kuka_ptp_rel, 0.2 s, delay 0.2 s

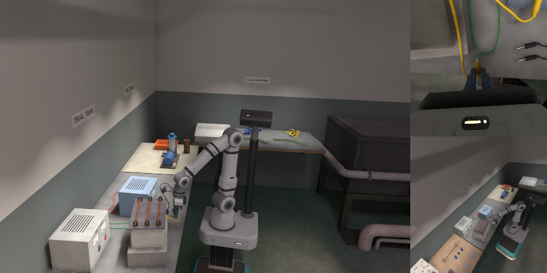R joints 53 -10 139 -4 44 25, 235 -252 84, 3 -13 -99, -97 -26 0, 11. Torso joints 338. Base. Camera 1695 119 1048, -94 -14 -31, -16 99 4

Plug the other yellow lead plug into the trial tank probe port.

PTP_REL {A1 -4.43, A2 1.75, A3 0.28, A4 -1.80, A5 -2.27, A6 5.96}
GRIP(0.0)
